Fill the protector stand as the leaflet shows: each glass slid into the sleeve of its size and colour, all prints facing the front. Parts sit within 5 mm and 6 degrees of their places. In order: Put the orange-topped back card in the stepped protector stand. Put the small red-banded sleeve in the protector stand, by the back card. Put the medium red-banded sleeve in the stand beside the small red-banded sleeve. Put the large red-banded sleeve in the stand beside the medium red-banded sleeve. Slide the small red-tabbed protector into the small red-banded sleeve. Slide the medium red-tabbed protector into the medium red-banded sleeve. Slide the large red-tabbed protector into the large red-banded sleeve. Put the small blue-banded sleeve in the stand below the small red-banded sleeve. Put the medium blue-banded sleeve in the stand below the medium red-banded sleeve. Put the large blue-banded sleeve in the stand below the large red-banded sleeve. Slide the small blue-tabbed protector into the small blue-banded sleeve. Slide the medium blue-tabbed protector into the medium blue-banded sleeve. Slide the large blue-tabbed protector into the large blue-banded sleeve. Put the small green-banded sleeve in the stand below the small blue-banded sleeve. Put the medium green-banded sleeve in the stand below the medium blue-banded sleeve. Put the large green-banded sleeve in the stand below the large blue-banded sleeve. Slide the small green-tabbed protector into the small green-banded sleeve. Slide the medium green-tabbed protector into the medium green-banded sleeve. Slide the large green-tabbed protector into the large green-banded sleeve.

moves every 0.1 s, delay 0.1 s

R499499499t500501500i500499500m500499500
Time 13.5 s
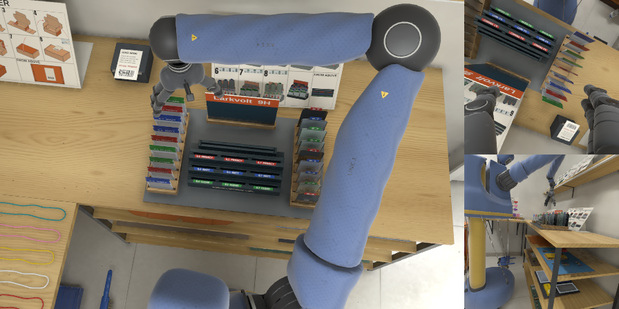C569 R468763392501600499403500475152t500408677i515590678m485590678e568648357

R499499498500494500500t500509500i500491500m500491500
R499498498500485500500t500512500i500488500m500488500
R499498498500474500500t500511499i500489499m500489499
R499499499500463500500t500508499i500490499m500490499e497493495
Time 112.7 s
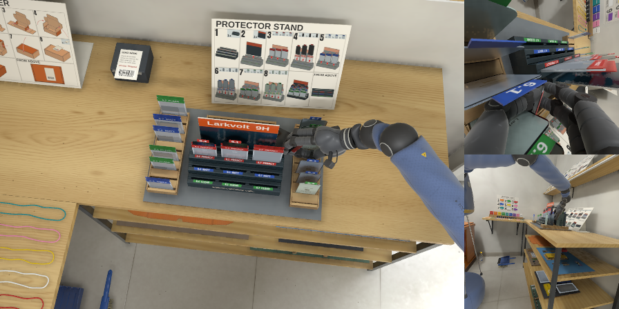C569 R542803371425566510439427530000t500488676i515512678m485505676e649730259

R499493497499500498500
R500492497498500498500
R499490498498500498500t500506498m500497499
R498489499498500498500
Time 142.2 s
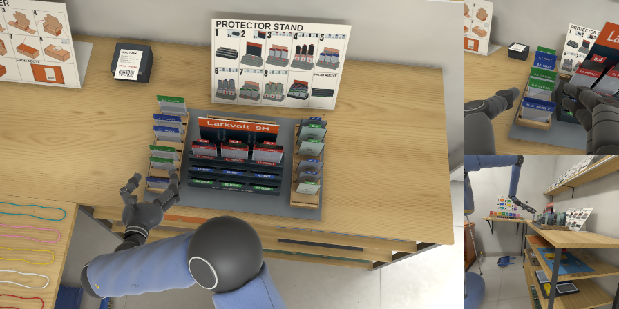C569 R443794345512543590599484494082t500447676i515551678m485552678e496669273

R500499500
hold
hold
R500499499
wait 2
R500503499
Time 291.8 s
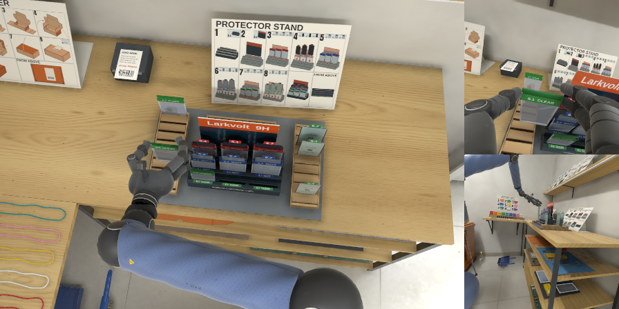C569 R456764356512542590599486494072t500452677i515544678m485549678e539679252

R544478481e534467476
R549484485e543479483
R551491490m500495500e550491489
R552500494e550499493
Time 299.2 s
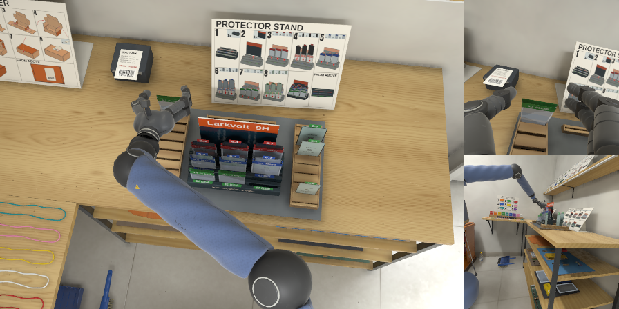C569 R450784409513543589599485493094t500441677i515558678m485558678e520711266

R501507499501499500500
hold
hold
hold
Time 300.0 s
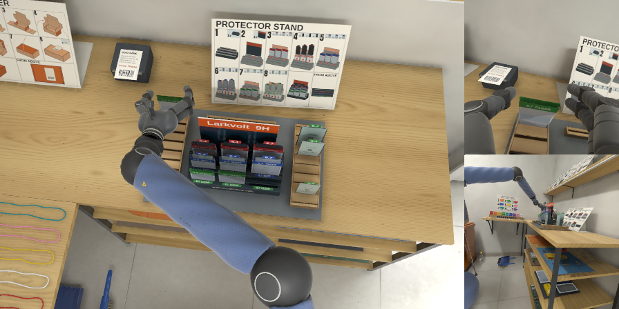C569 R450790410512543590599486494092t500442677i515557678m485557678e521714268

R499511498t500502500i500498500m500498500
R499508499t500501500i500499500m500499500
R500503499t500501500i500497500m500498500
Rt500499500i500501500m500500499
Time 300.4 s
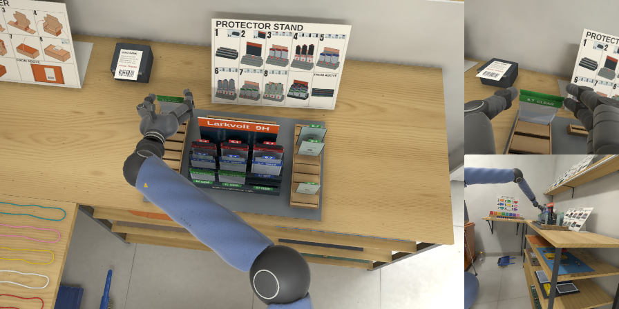C569 R450794410512542590599486494088t500444677i515555678m485555678e521717269

Ri500501500m500500499
Rt500504500i500496500m500496500
Rm500495501
Rt500505500i500495500
Rt500502500i500499500m500498500
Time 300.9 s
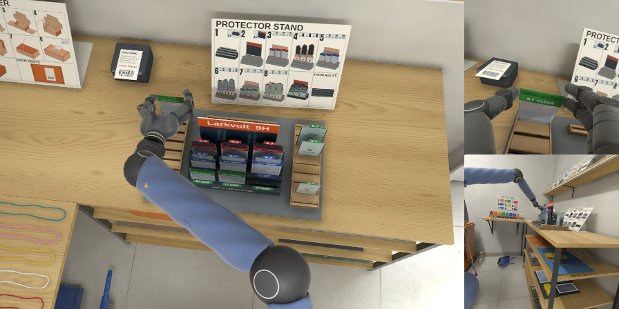C569 R450794410512542590599486494083t500446677i515552678m485552678e521717269

Rt500504500i500497500m500496500
hold
Rt500505500i500497500m500495500
Rt500505500i500497500m500494500
hold
Rt500505499
hold
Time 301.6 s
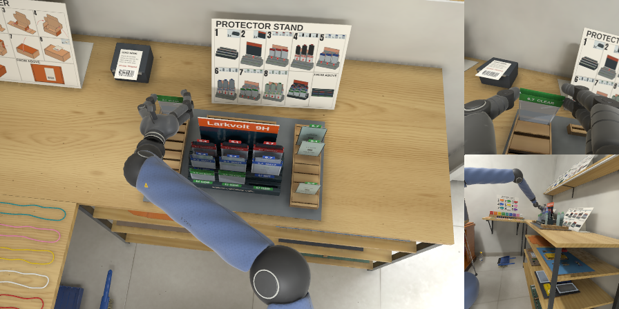C569 R450795410512542590599486494077t500449677i515546678m485551678e521717269

R499498499t500503500i500501500m500495500
R499491499t500502500
R499483498t500501500m500496500
R500473498i500501500
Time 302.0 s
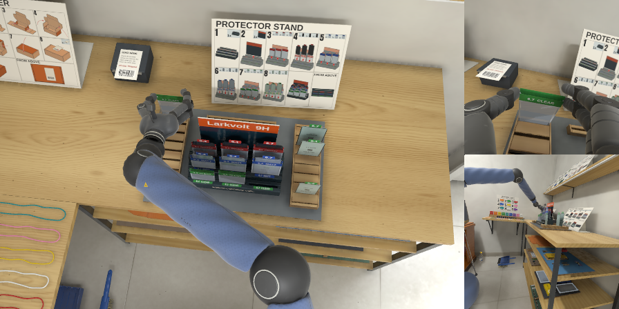C569 R450792410512542590599486494078t500448677i515547678m485551679e522715268

R499466497t500503500m500495499
R498462490
R496462481t500504500i500499500
R495462472m500495500
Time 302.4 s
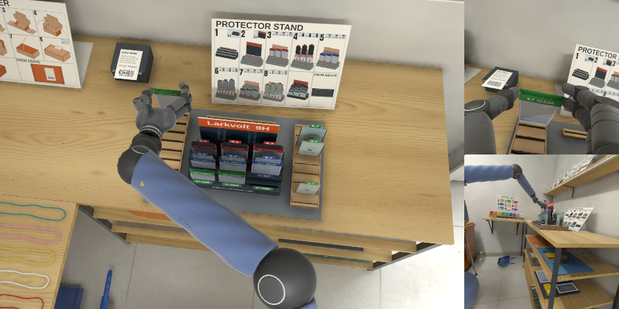C569 R450777406512542590599486494078t500448677i515547678m485551678e524706265

R494463465
R495465460
R497468457t500503500i500501500m500495500
R500470455m500496500
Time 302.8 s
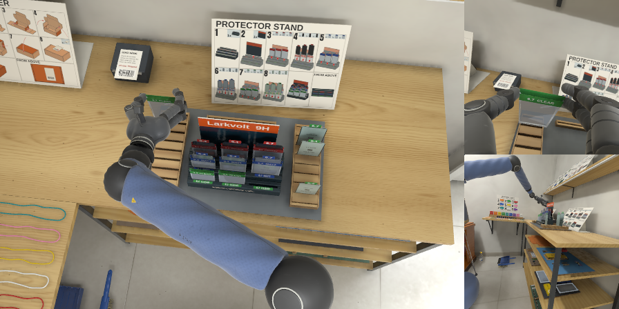C569 R449762390511542590599486494078t500448677i515547678m485551678e529692259

R503471453499501501500
R509472454
R514475455m500495500
R524478458e526475484
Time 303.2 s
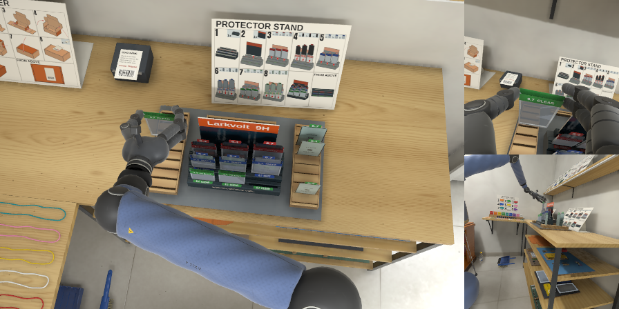C569 R453751370511542590599487494078t500448677i515547678m485551678e538680253

R531480462
R538483467e537479483
R543488473e534473477
R548492478e537476476
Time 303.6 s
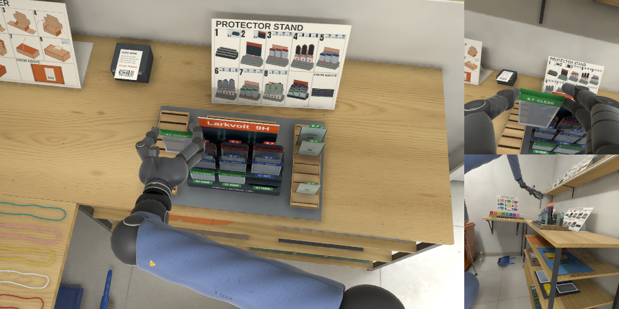C569 R468744356511542590599487494078t500448677i515547678m485551678e553668243

R549494481e543487482
R551499485e549497488
R553502489e550501489
R552506491
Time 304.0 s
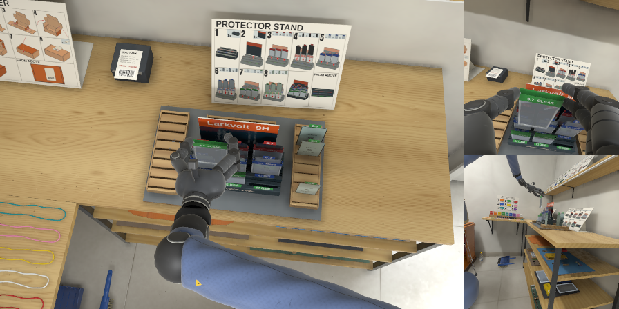C569 R491743350511542590599487493078t500448677i515547678m485551678e573664236

R550509491
R549515492e551519497
R546521493e550525500
R540529496e541525501
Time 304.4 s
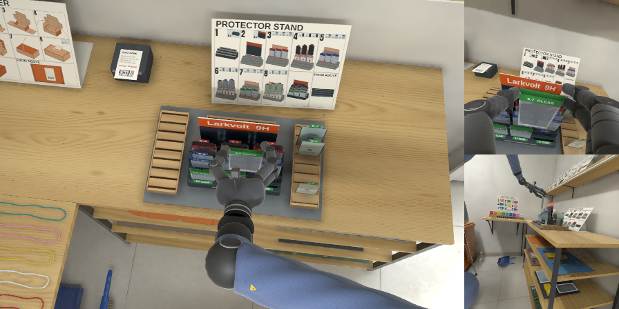C569 R512750347512543590599487493078t500448677i515547678m485551678e595671233

R532535497
R520539497
R510543498
R502543499501501500500e498521518
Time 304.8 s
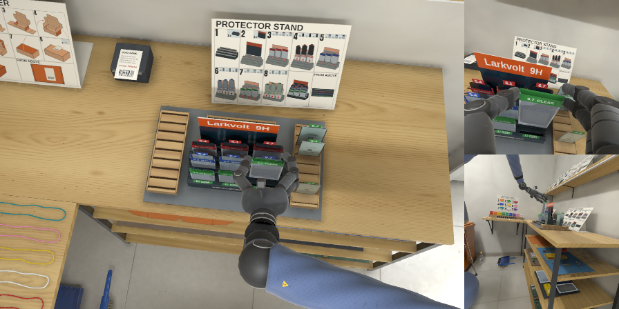C569 R522767346512543590599487494078t500448677i515547678m485551678e604680236

R498538500e493518518
R496527499
R497516498
R499507498
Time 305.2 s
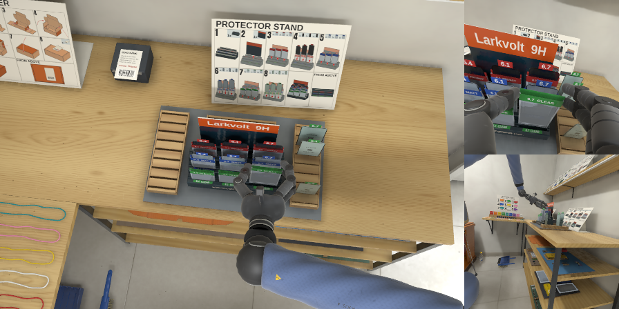C569 R522780346512542590599487493078t500448677i515547678m485551678e601685242

hold
hold
hold
hold
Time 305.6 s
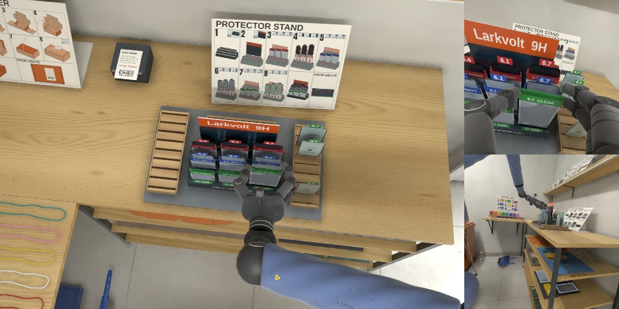C569 R522781346512542590599487493078t500448677i515547678m485551678e601686242

hold
hold
hold
R498500499500499499500
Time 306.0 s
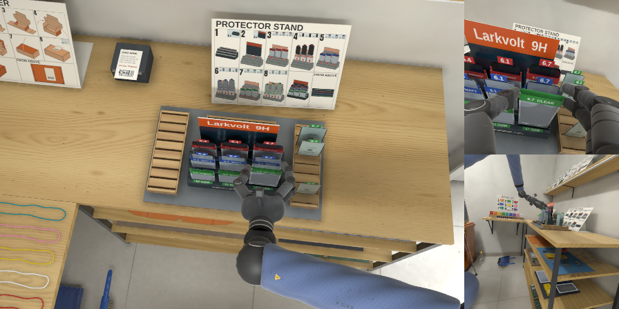C569 R522781346512542590599487493078t500448677i515547678m485551678e601686242

R498502499500499498500
R499503499
R499502499
R499502499
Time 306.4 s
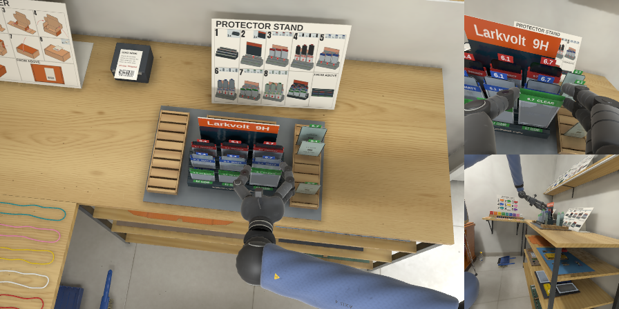C569 R522782346512542590599485494078t500448677i515547678m485551678e600686243

R499503499
R499504499
R499504499
hold
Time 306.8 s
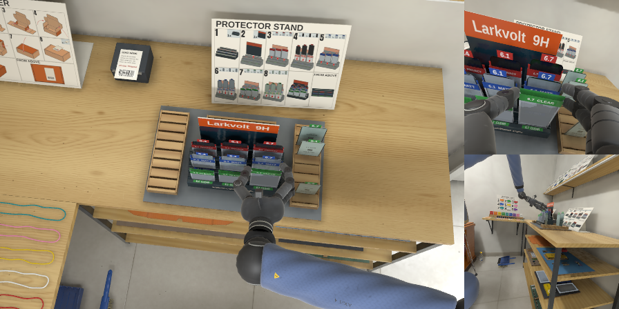C569 R522785346512542590599485494078t500448677i515547678m485551678e600688244

hold
hold
R499503498
R499508498
R499510499
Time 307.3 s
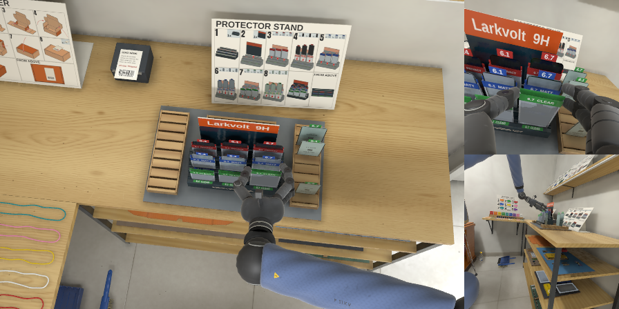C569 R522786346512542590599485494078t500448677i515547678m485551678e600689245

R499508499m500496500
R499504498t500501500m500499500
R499500498t500499500i500501500m500501500
Rt500498500i500503500m500502500
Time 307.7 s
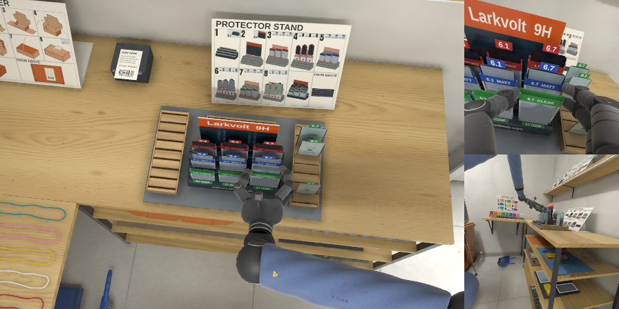C569 R522789346512542590599485494079t500448677i515547678m485552678e600690246

Rt500496500i500504500m500503500
Rt500496500i500505500m500504500
Ri500506500m500503500
Rm500501500
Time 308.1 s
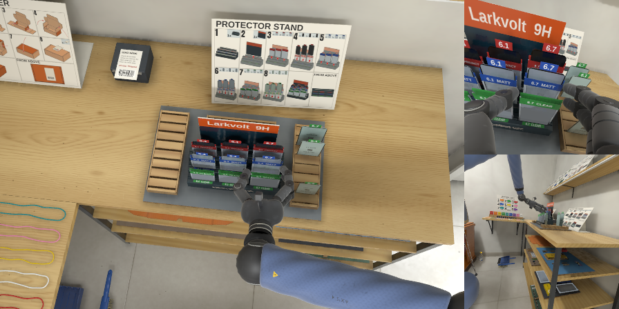C569 R522789346512542590599485494087t500444677i515552678m485555678e600690246

hold
hold
hold
R498493496
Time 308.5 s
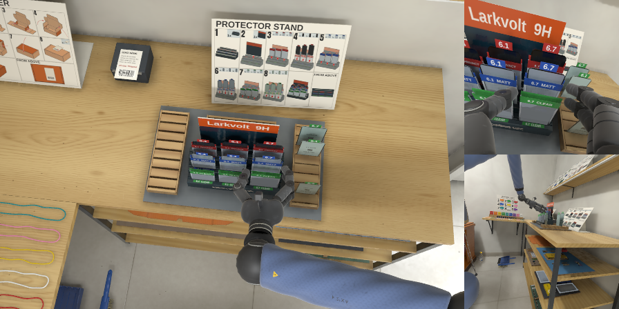C569 R522789346512542590599485494089t500443677i515555678m485556678e600690246

R498486493e502492494
R498481488
R498479485
R502481486499500499500
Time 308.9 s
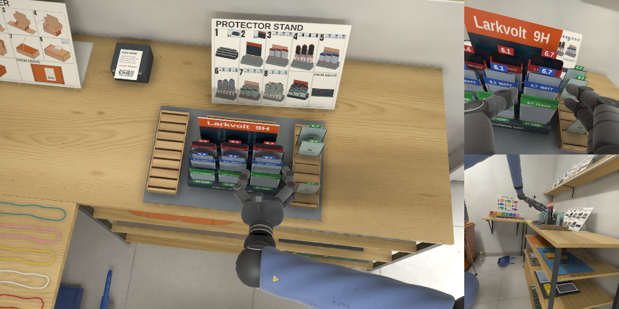C569 R522784343512542590599485494089t500443677i515555678m485556678e600685242

R507483489t500504500i500496500m500496500
R514487492500499498500t500512500i500488500m500488500
R519490494500499497500i500488500
R523493496499499497500t500511500i500488500m500488500e525502485
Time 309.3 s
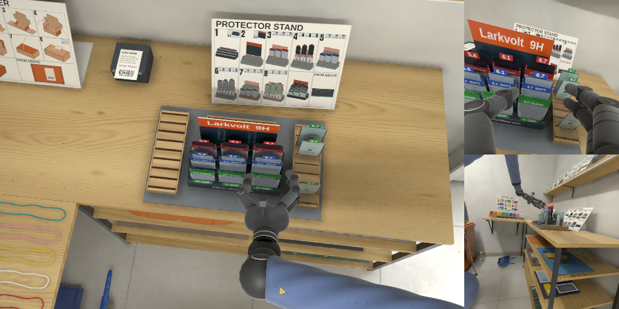C569 R526778339512542590598483495075t500450677i515548678m485549678e607683236

R524496498499499497500t500512500i500488500m500488500
R526498500t500503500i500499500m500498500
R528501501500500498500t500507499i500495499m500495499e538523489
R529503501500499497500t500504500i500496500m500496500e542533491
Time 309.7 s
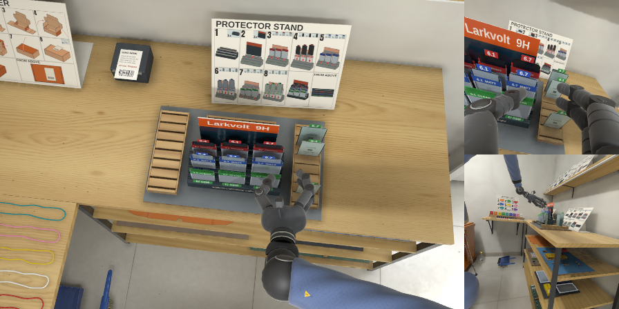C569 R537777339512543590598480496056t500460677i515539678m485539678e619687231

R527505502500499497500t500505500m500495500e538531490
R525507502500499497500t500501500i500500501m500499500
R521508502500499497500t500509498i500494499m500493499
R516510501t500501500i500498500m500498500
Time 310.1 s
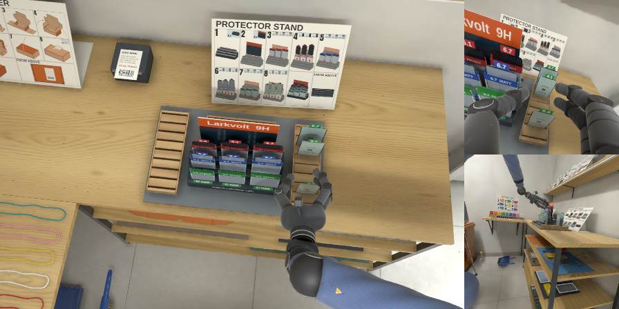C569 R549780340513543590597475497047t500465677i515535678m485535678e632696226

R511512501500500499500t500505499i500495499m500496499
R506513501500500499500t500496501i500501500m500501500
R501511500i500501500
R499506498
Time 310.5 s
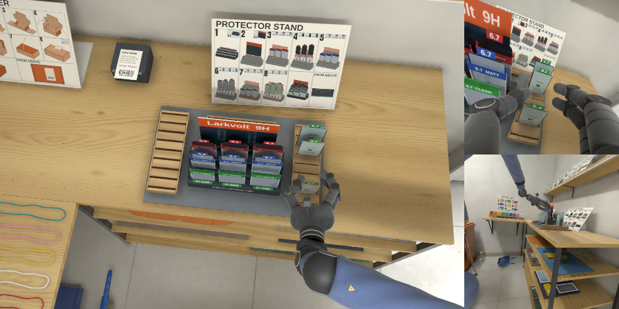C569 R554786341514543589596474498041t500468676i515532678m485532678e635701226

R498501498t500499500
hold
hold
R499504499501500500500
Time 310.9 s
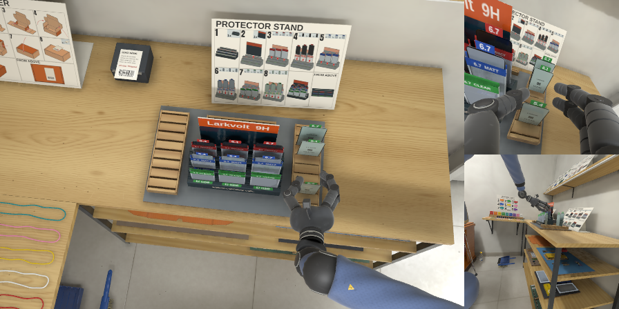C569 R554787340514543589596474498044t500466677i515532678m485532678e635701227

R499509499502500500500t500503500i500497500m500497500e506517505
R499510499i500499500m500499500e506518505
R499508499i500498500m500498500
R499504499t500502500
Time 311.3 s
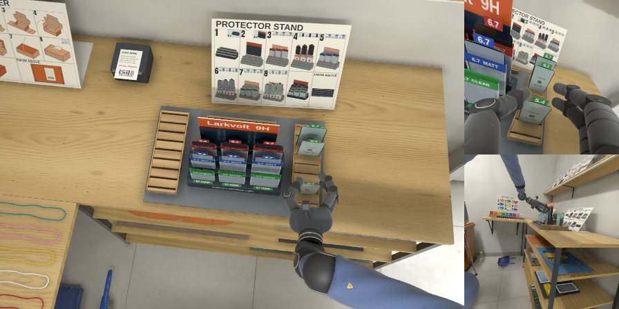C569 R554792341514541590596474497039t500469676i515531678m485531678e636706228

Rt500505499i500496500m500496500
Rt500501500i500499500m500500501
Rt500504499i500497500m500497500
R499499499t500503500i500496500m500496500
Rm500495500
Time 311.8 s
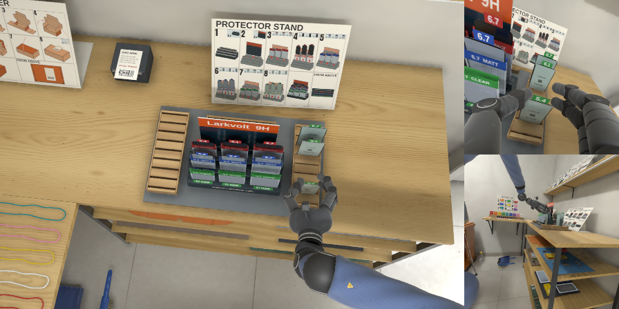C569 R554792341513541590596474498033t500473676i515528678m485528678e636706228

Rt500499501i500501500m500499500
Rt500502500i500499500m500498500
Rt500505498i500497499m500497498
hold
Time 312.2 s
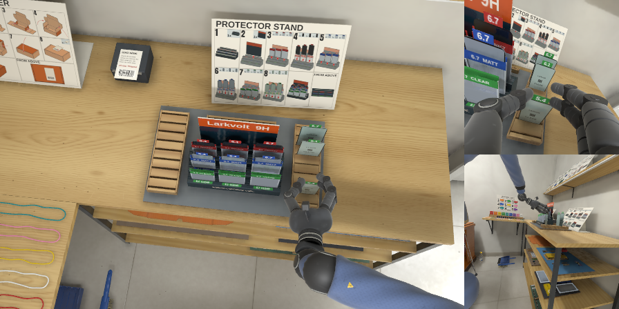C569 R554792341513541590596474498030t500474676i515526678m485526678e636706228

Rt500505499i500496500m500495499
Ri500498500m500494499
Rt500503500
Rt500504499i500499499m500493498
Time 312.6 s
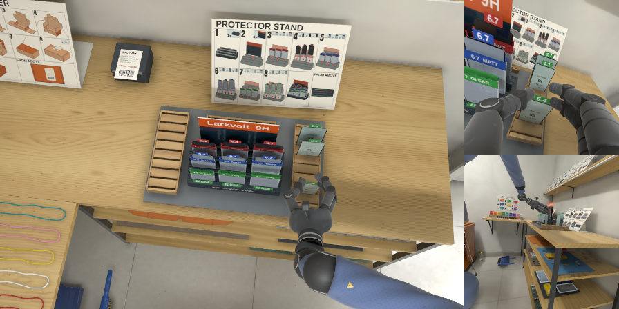C569 R554792341513541590596474498026t500476676i515522677m485526678e636706228

R498497499m500493499
R498491499i500499500
R499482498
R499473498
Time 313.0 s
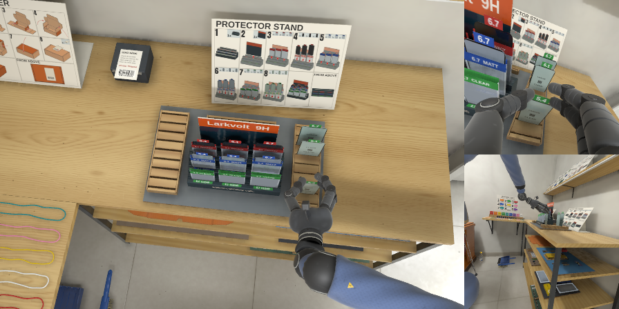C569 R554789341513541590596474498025t500476676i515521677m485526678e637705227

R497467498
R490465496t500504499m500495498e492481495
R482465494t500503499
R472466493i500501500
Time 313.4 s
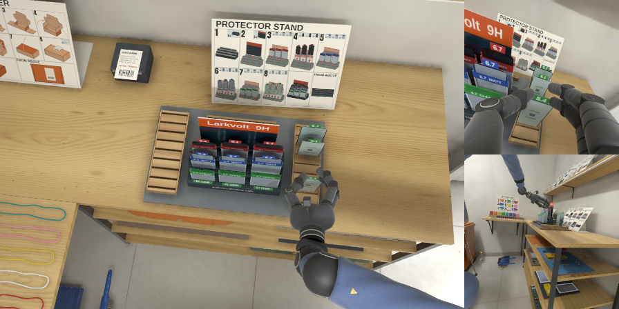C569 R550775340513541590597474498025t500476676i515521677m485526678e633696225

R465469492
R459471493m500494499e460471513
R454474495t500504499i500499500e455471514
R450475498m500493499e452474516
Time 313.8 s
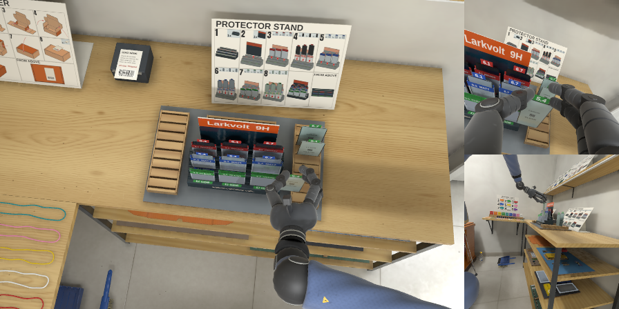C569 R534763337513541590597474498026t500476676i515522677m485526678e617684230

R449479501499501500500m500493498e452479517
R448482505e451483518
R449485507m500495498e446478512
R449487509t500503499i500501500e442474506
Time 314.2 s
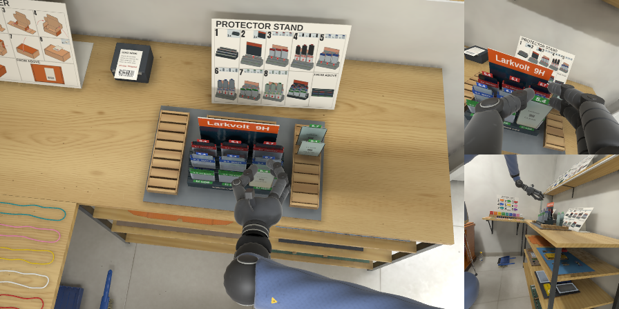C569 R513756340514542590597474497025t500475676i515521677m485526678e594673236

R449489510e447483508
R449492512m500495499e451494512
R451495513m500494499e446488506
R452498512t500504499e446489503
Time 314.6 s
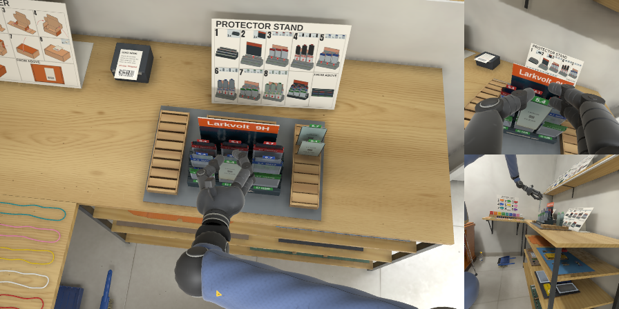C569 R492753345515542590596474497026t500475676i515521677m485526678e570666239

R456499509i500499500e455498507
R465504506e469507511
R474507505e477508511
R485510502i500501500m500495498
